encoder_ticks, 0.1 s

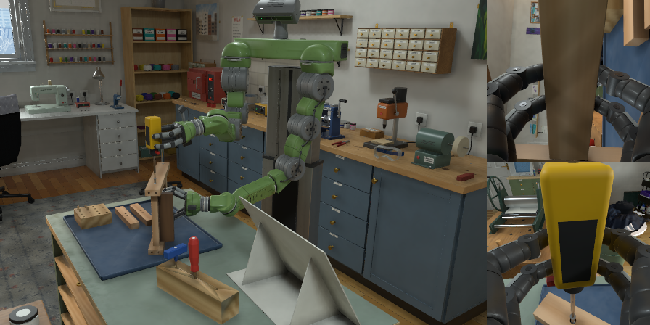R joints -28 -15 79 50 100 67 -54, 680 -93 401, 92 -35 -15, -36 -93 0, 34, tips 18 -22 143, 18 29 146, -18 29 146, -18 -21 142. L joints -25 16 -8 68 -73 38 50, 585 -165 127, 60 -80 2, 2 -1 -100, 42, tips 19 31 143, 18 -28 144, -18 -27 144, -18 31 145. Torso joints 791. Base. Camera 1688 1002 747, -78 -56 -28, -58 81 2
1733,1872,2943,2621,3187,2814,1438,34,18,-22,143,18,29,146,-18,29,146,-18,-21,142,1769,2225,1959,2818,1219,2476,2613,42,19,31,143,18,-28,144,-18,-27,144,-18,31,145,791,0,0,2048

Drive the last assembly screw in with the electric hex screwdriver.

1730,1880,2933,2610,3177,2827,1444,20,18,21,117,19,-34,96,-17,-35,97,-17,34,96,1769,2227,1957,2813,1227,2479,2604,28,18,-17,117,21,31,102,-15,31,102,-15,-32,102,791,0,0,2048
